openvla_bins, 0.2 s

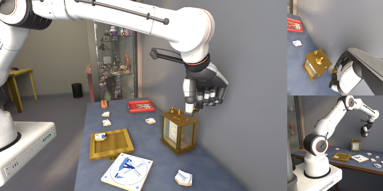R 178 66 516, 0 96 29, 67 -22 71, 7, tips 25 46 154, 26 86 157, 9 63 92, -14 60 82, -31 59 74. Base. Camera 398, -1 -96 -30

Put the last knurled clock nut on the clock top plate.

124 126 149 129 116 125 0 128 128 128 128 128 128 128 128 128 128 128 128 128 128 128 128 128 128
